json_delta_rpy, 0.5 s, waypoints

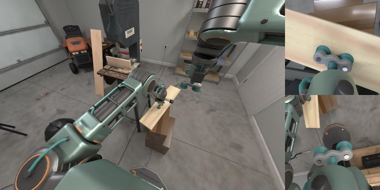R 458 -35 1275, 0 0 -100, 0 -100 0, 40. L 665 81 847, 20 -6 -98, -94 26 -21, 0. Camera 125 31 1530, 64 26 -72, 38 -92 0

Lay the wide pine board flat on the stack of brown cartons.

{"right": {"position": {"x": -0.4, "y": 0.3, "z": -120.8}}, "left": {"position": {"x": -0.2, "y": 0.1, "z": -119.6}, "rotation": {"roll": -0.2, "pitch": -0.9, "yaw": 0.0}}}
